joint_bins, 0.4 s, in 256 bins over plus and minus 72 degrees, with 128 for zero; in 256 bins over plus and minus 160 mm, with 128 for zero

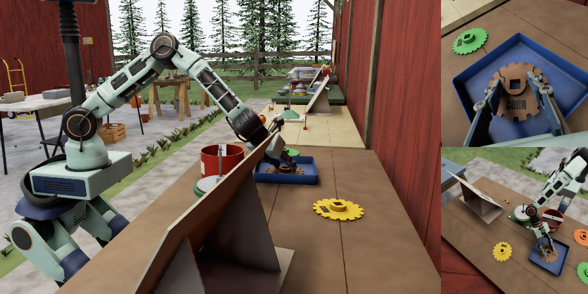R joints -23 49 -35 91 90 67 58, 665 181 35, 32 70 -65, 91 -41 1, 52. Torso joints 224. Base. Camera 762 -947 417, -26 93 -27, 96 27 -2

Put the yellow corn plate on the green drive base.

128 122 126 130 124 129 131 122 128 128 128 128
